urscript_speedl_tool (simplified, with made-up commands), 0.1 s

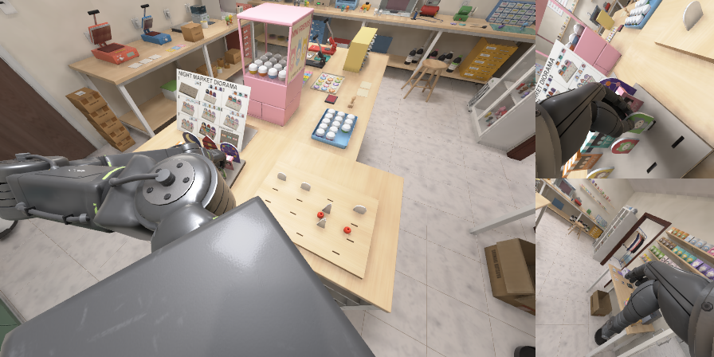R 550 161 -133, 32 92 21, 77 -38 50, 81, tips 13 -10 103, 18 89 104, 3 90 105, -11 90 102, -24 88 86. L -194 562 470, -12 98 13, -48 5 -88, 1, tips 12 -31 104, 20 -45 105, 5 -43 105, -9 -35 50, -18 -34 45. Base. Head 57 54. Camera 1473, 0 80 59, 100 0 0

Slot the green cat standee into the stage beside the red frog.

right: speedl(in_tool([0.000, 0.000, 0.000, 0.00, 0.00, 0.00]), a=5)
right: rq_move(0)
right: set_thumb([0.000, 0.000, 0.000])
right: set_index([0.000, 0.000, 0.000])
right: set_middle([0.000, 0.000, 0.000])
right: set_ring([0.000, 0.000, 0.000])
right: set_little([0.000, 0.000, 0.000])
left: speedl(in_tool([0.000, 0.000, 0.000, 0.00, 0.00, 0.00]), a=5)
left: rq_move(255)
left: set_thumb([0.000, 0.000, 0.000])
left: set_index([0.000, 0.000, 0.000])
left: set_middle([0.000, 0.000, 0.000])
left: set_ring([0.000, 0.000, 0.000])
left: set_little([0.000, 0.000, 0.000])
set_base([0.000, 0.000, 0.00])
set_head([0.00, 0.00])
